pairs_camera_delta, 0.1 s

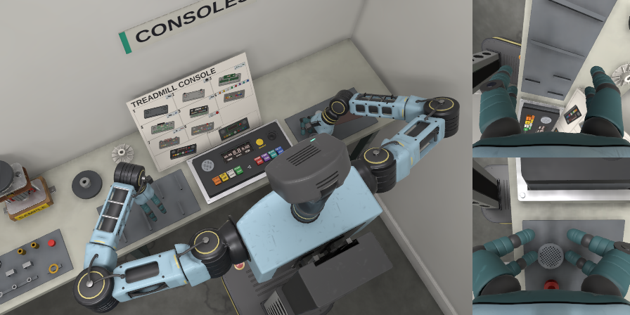R 265 -62 1559, -36 52 77, -46 -82 34, 40, tips 18 -28 113, 19 28 112, -19 28 113, -19 -28 112. L -287 133 1357, 0 39 92, -68 -67 28, 112, tips 19 66 131, 19 -66 131, -19 -66 131, -19 66 131. Base. Camera 1435, 0 -38 -92

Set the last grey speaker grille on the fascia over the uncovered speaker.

R: position x=+0 y=+0 z=+3 grip=-7 thumb thumb_x=+0 thumb_y=+3 thumb_z=-1 index index_x=+0 index_y=-5 index_z=-3 middle middle_x=+0 middle_y=-5 middle_z=-3 ring ring_x=+0 ring_y=+6 ring_z=-3 | L: position x=+0 y=+0 z=+0 thumb thumb_x=+0 thumb_y=+0 thumb_z=+0 index index_x=+0 index_y=+0 index_z=+0 middle middle_x=+0 middle_y=+0 middle_z=+0 ring ring_x=+0 ring_y=-1 ring_z=+1 | base forward=+0 left=+0 turn_left=+0.0
